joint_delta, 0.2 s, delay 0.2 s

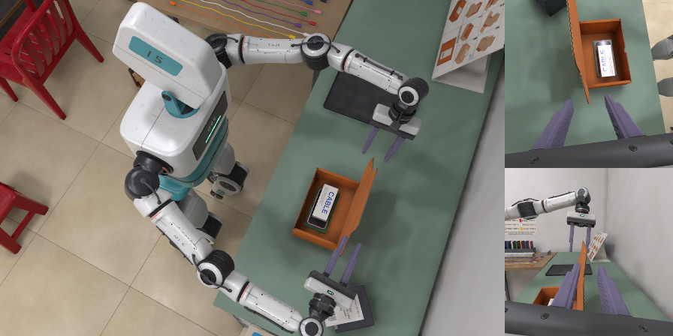R joints 70 24 -37 29 132 -92 -80, 639 -135 1103, 6 100 -2, 99 -6 -14, 32. L joints 104 17 -95 32 118 -100 -67, 612 168 1082, -9 -33 -94, -99 -5 11, 60. Torso joints 374. Base. Camera 568 -503 2422, -19 33 -93, 91 42 -4

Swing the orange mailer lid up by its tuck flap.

R504496500487501494497500 L484523524490514524482500 B500500500
